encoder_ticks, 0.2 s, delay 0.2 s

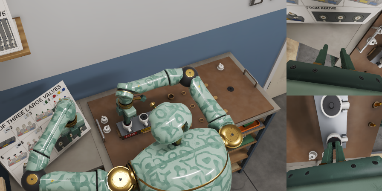R joints 126 -1 -97 87 -99 101 -44, 458 83 105, -4 2 -100, -99 -15 3, 9. L joints 123 73 -84 119 154 -134 111, 443 344 146, 0 0 -100, 22 -98 0, 35. Torso joints 177. Base. Camera -355 362 1348, 58 -26 -78, -40 -92 1
3480,2033,949,3035,917,3194,1545,9,3444,2873,1088,3399,3802,521,3309,35,177,0,0,2048

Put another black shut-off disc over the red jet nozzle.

3472,2033,945,3040,912,3186,1553,0,3444,2873,1088,3399,3802,521,3309,35,177,0,0,2048
